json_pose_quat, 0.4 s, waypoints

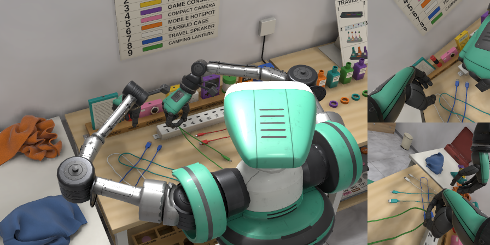R 520 59 136, -1 -1 -100, -19 98 -1, 0, tips 18 38 107, 19 50 108, 6 45 63, -10 43 56, -22 41 51. L 558 204 186, 0 1 -100, -100 0 0, 24, tips 15 -28 124, 21 -66 126, 4 -67 125, -12 -67 122, -28 -69 109. Base. Camera -665 563 1324, 68 -30 -67, -40 -91 1
{"right": {"position": [0.520, 0.059, 0.136], "rotation": [0.004, 0.094, -0.996, 0.004], "gripper": 0.000, "thumb": [0.018, 0.038, 0.107], "index": [0.019, 0.050, 0.108], "middle": [0.006, 0.045, 0.063], "ring": [-0.010, 0.043, 0.056], "little": [-0.022, 0.041, 0.051]}, "left": {"position": [0.558, 0.204, 0.186], "rotation": [0.005, -0.706, 0.708, 0.003], "gripper": 0.024, "thumb": [0.015, -0.028, 0.124], "index": [0.021, -0.066, 0.126], "middle": [0.004, -0.067, 0.125], "ring": [-0.012, -0.067, 0.122], "little": [-0.028, -0.069, 0.109]}, "base": [0.000, 0.000, 0.000]}

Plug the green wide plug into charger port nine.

{"right": {"position": [0.548, 0.086, 0.058], "rotation": [-0.001, 0.093, -0.996, 0.003], "thumb": [0.019, 0.051, 0.099], "index": [0.022, 0.038, 0.099], "little": [-0.021, 0.041, 0.051]}, "left": {"position": [0.559, 0.204, 0.186], "thumb": [0.015, -0.027, 0.125], "index": [0.021, -0.066, 0.125], "ring": [-0.012, -0.068, 0.122]}}
